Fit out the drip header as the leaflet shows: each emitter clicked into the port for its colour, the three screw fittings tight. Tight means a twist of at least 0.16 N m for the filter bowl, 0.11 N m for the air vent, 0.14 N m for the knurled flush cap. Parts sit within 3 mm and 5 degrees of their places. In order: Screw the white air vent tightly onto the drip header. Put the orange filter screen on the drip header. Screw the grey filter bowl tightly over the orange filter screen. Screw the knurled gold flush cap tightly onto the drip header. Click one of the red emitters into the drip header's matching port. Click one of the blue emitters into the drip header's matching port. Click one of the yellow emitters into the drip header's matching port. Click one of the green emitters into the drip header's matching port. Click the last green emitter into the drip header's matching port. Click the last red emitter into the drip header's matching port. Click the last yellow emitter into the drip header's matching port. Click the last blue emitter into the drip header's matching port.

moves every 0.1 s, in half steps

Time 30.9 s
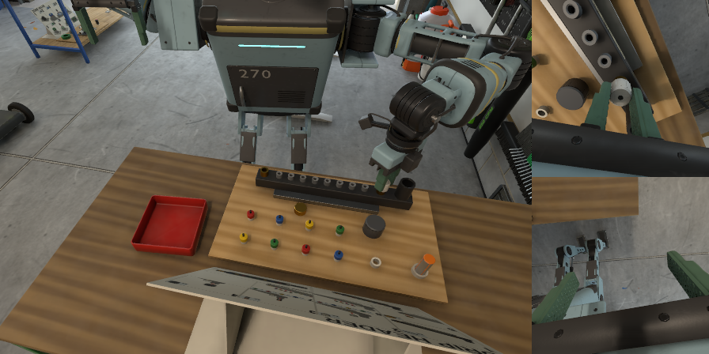C548 R414582427500600500400500507110e366555481 L568639366500600500587500549024e631587410

L496500501500602500500e499496498
L498500501500582500500
L498500501498562501500
L498500501500552500500
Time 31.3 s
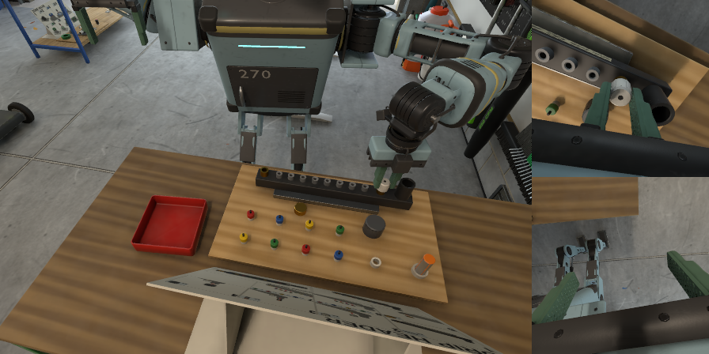C548 R414582427501600500400501507110e366555481 L568639366500600500600500493024e631587410

L498500501500546500500
L498500501500534500500
L498500501500522500500
L498500501500516500500
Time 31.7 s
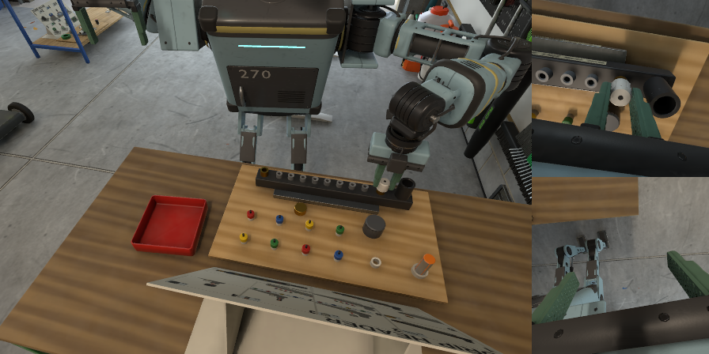C548 R414582427501600500400501507110e366555481 L568639366500600500595500470024e631587410

L498500501500516500500
L498500501500516500500
L498500501500518500500
L498500501500528500500
